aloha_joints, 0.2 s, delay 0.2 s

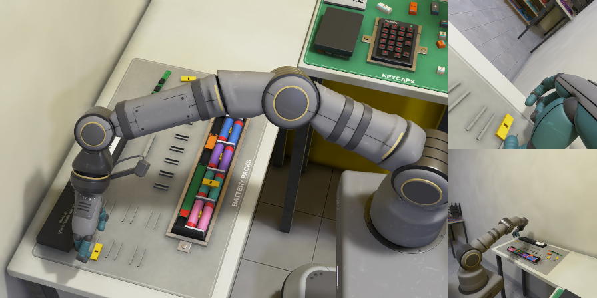R joints 15 63 40 51 1 64 -76, 609 131 30, -1 1 -100, 19 98 0, 29, tips 13 11 91, 13 67 91, 5 37 63. Torso joints 428. Base. Camera 339 671 1049, 5 -60 -80, -99 -11 1
[0.263, 1.096, 0.703, 0.883, 0.021, 1.113, -1.332, 0.35, 0.013, 0.011, 0.091, 0.013, 0.067, 0.091, 0.005, 0.037, 0.063, 0.428, 0.000, 0.000, 0.000]

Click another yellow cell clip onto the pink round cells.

[0.244, 1.132, 0.708, 0.824, 0.011, 1.150, -1.374, 0.36, 0.013, 0.011, 0.091, 0.013, 0.068, 0.091, 0.005, 0.037, 0.063, 0.428, 0.000, 0.000, 0.000]
